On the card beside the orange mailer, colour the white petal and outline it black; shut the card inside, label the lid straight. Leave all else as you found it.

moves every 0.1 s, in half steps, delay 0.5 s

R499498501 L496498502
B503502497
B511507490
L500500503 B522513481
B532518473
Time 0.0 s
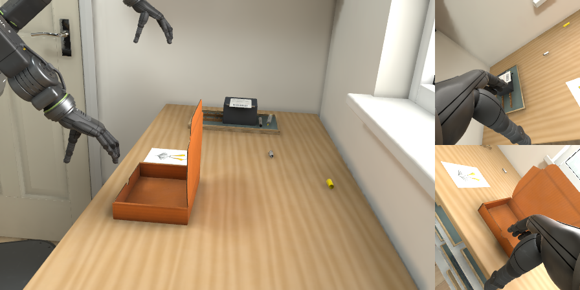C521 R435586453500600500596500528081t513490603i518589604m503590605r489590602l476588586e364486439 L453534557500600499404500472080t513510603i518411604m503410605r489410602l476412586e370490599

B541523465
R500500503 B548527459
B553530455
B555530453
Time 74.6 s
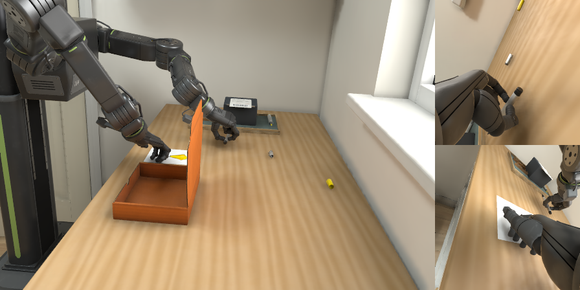C521 R457610501502600501555498583000t554580567i519567589m504571593r489566589l473558576e409507458 L511607542518594530402514517001t515471591i515452592m506463555r492465548l482466544e458552604

Lt500503501i499497500
Lt500506501i499494500m500500501r500501501
Lt500507501m500501504r500500502l501501502
Lt500508501i500497499m500500505r500500502
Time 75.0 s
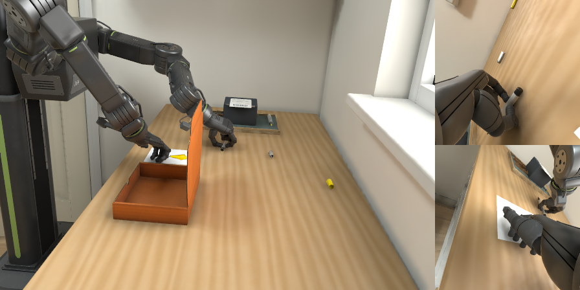C521 R457610501502600501556498583000t554580567i519567589m504571593r489566589l473558576e409507458 L510610542518594530402513517002t515472590i515451592m506463555r492464549l482466544e458554604

Lt499507502m500500505r500500502l500501504
Ll500500503
Lr500500502
L499500501m499500501
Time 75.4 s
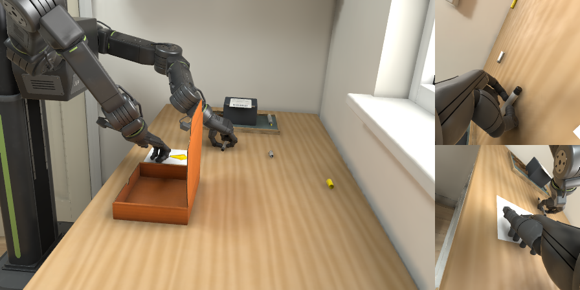C521 R457610501502600501555498583000t554580567i519567589m504571593r489566589l473558576e409507458 L510610542518594530402513517006t515473589i515447592m506463556r492465550l482466545e458554604

Rm500501503 L499486501t500503501r500500502l500500501
L499470501e504474501
L500458503t501499500e506460502
L500458503t501496500r500501501e504458504
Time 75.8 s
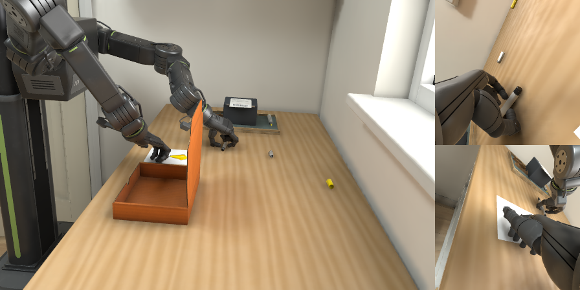C521 R457610501502600501555498583000t554580567i519567589m504571593r489566589l473558576e409507458 L510610542518594530402513517011t514478590i515445591m506463561r492465552l482467549e458554604

L499472501e503472497
hold
hold
hold
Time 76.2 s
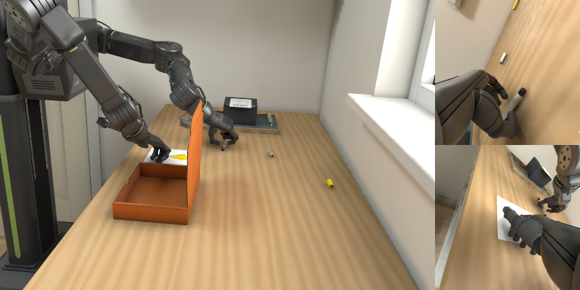C521 R457610501502600501555498583000t554580567i519567589m504571593r489566589l473558576e409507458 L510606542518594530402513517013t514480591i515445591m505463562r492465554l482467550e458550605

R497494500m501501504 L485474502500502500500e503464503
R497478500 L462454507499502501500e502430513
R496454502 L432454523493508505500e507414541
R497430503m500499499 L405470541488514511500e507418565
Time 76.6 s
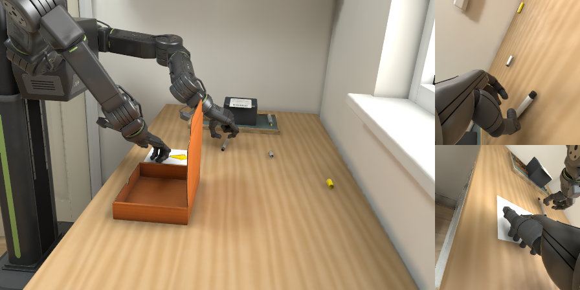C521 R457610501502600501555498583000t554580567i519567589m504571593r489566589l473558576e409507458 L510603542518594530402513517010t515477591i515445591m505463562r492466555l482467550e459547605

R497406503m499499497 L389486556484520515500e500412578
R499394504m499499497e458418551 L383496562483522519500e493414577
R499392501e447428544 L381504562483522519500e491436580
R499396501e441444533 L382506561483524519500e493466587
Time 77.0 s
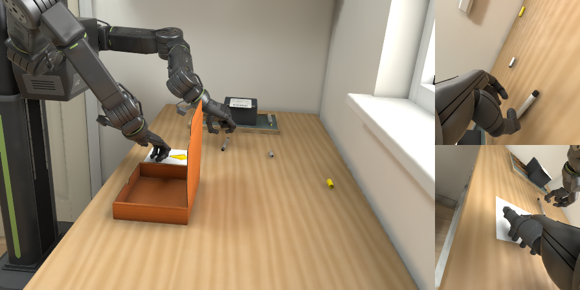C521 R457607501501600501555499583000t554580567i519567589m505572597r489566589l473558576e408503460 L505597543518594528403513519010t515477591i515445591m505463562r492466555l482467550e460537608

R497412500e446460525 L383506560483524519500e493490593
R499432501e459474517 L387504558483522519500e491502591
R499460501e478486510 L402504550484520518500e491506577
R499482501e492496503 L423504539490516515500
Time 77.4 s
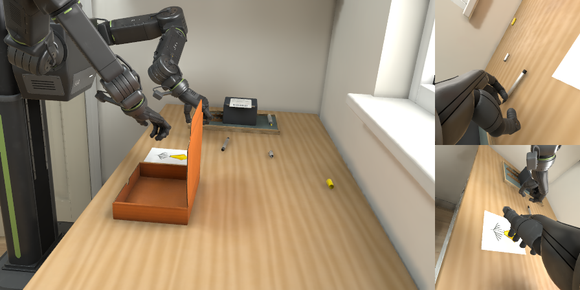C521 R457589501501600500555499583000t554580567i519567589m504571594r489566589l473558576e400488469 L484596552513598515405508531010t515477591i515445591m505463562r492466555l482467550e459522622

L453502523494510510500
hold
L492500503
hold
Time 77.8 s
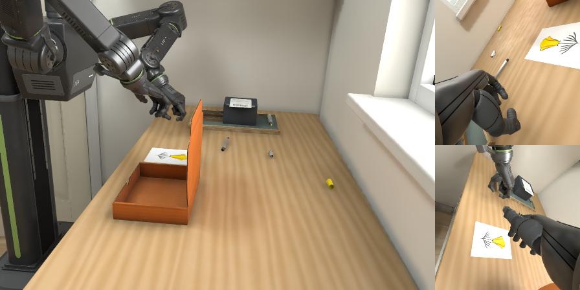C521 R457576501501600500555499583000t554580567i519567589m504571594r489566589l473558576e392482472 L464597562504600503410502544010t515477591i515445591m505463562r492466555l482467550e458521638

hold
hold
hold
R497498503
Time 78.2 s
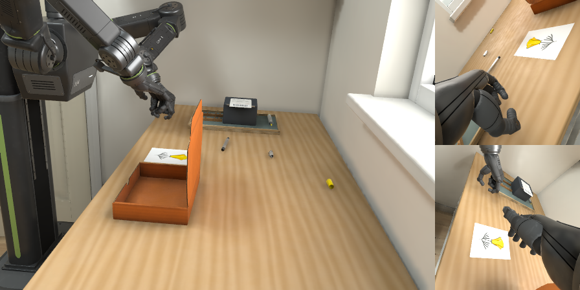C521 R457575501500600500555500583000t554580567i519567589m504571594r489566589l473558576e391482472 L458597565500600500412500548010t515477591i515445591m505463562r492466555l482467550e457522642

hold
hold
R497498503
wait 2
B500496500
B500485500
B501470499
B501458499
B501454499
B501457499
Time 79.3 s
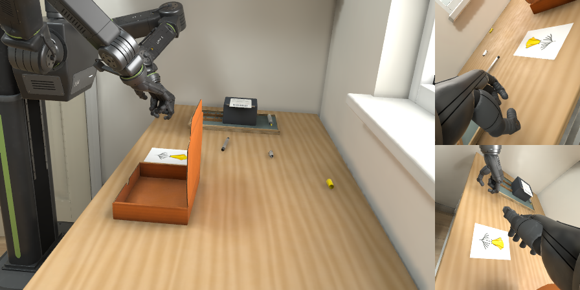C521 R457575501500600500555500583000t554580567i519567589m504571594r489566589l473558576e391482472 L458597565500600500412500548010t515477591i515445591m505463562r492466555l482467550e457522642

B501467499
B501482500
hold
hold
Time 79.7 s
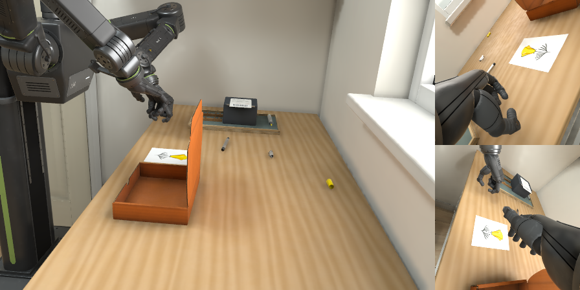C521 R456575487500600500555500583000t554580567i519567589m504571594r489566589l473558576e390482456 L458597550500600500412500548010t515477591i515445591m505463562r492466555l482467550e456522625

hold
hold
hold
hold
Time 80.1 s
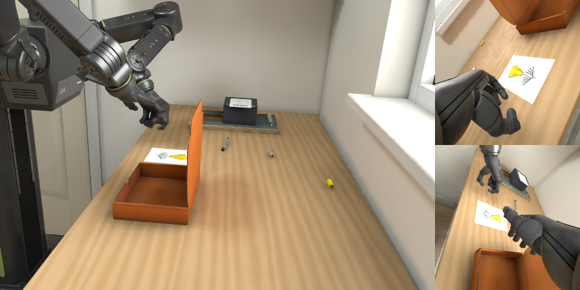C521 R455575474500600501556499583000t554580567i519567589m504571594r489566589l473558576e390482447 L457597537500600501412499548010t515477591i515445591m505463562r492466555l482467550e456522617

hold
hold
R499494501 L499494501
R497484500e503486500 L499484501e500486500
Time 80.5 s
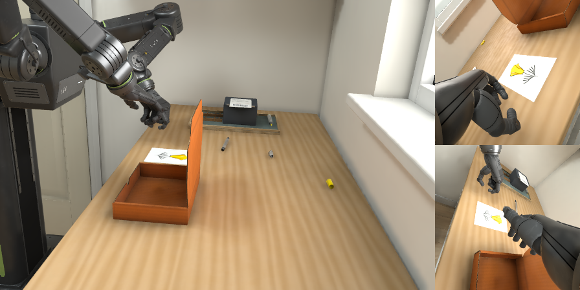C521 R455575475500600500556500583000t554580567i519567589m504571594r489566589l473558576e390482447 L457597538500600500412500548010t515477591i515445591m505463562r492466555l482467550e456522616

R499468501e503470500 L499470501e500470500
R497454503e503456500 L499454501e500456500
R497442503e499448504 L497442500e499446501
R499440501e499446504 L499440501e497446503
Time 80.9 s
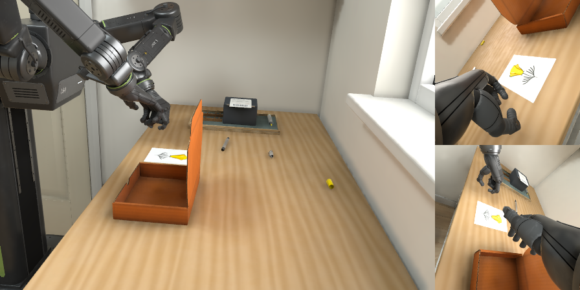C521 R455575475500600500556500583000t554580567i519567589m504571594r489566589l473558576e390482447 L457597538500600500412500548010t515477591i515445591m505463562r492466555l482467550e456521616

R499444501e500448503 L499444501e499448501
R499450501e503452500 L499450501e500452500
R499452501e503454500 L499452501e500452500
R499452501e503454500 L499452501e500454500
